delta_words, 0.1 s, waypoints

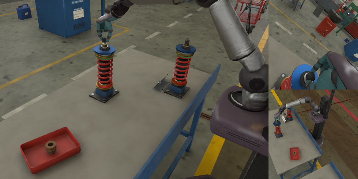R -115 421 1078, 0 100 0, -85 1 53, 10, tips 15 28 124, 15 63 125, 7 45 64, -10 42 57, -22 42 52. Base. Camera 1502, 4 55 84, 100 -7 0

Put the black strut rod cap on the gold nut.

R left 1 up 3 away 17 cw 2 close 10t501509498i501492498m500500500r500500500l501499501 B500500500
